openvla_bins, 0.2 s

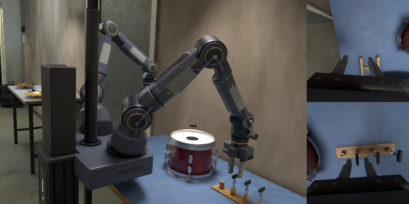R 331 285 1072, -5 98 20, 58 19 -79, 34. L -36 22 1551, -6 98 19, 43 20 -88, 55. Base. Camera 575, 6 -98 -19

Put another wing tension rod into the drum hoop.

127 136 129 128 128 128 80 128 128 128 128 128 128 129 128 128 128
